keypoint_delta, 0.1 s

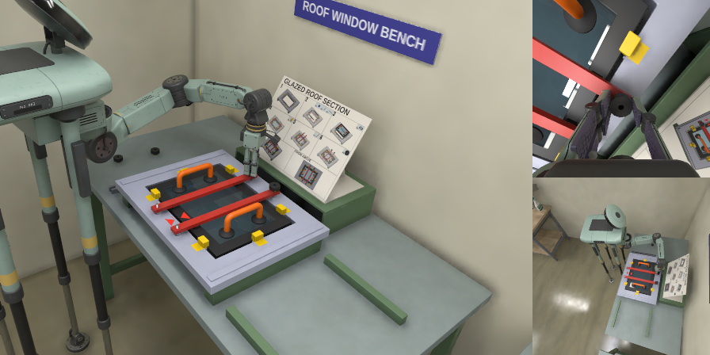R 23 818 1357, 0 100 0, 32 0 95, 33. Base. Camera 953, 5 53 85, 100 -8 0

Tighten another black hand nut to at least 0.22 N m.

R500501500496500512504500488 B500500500
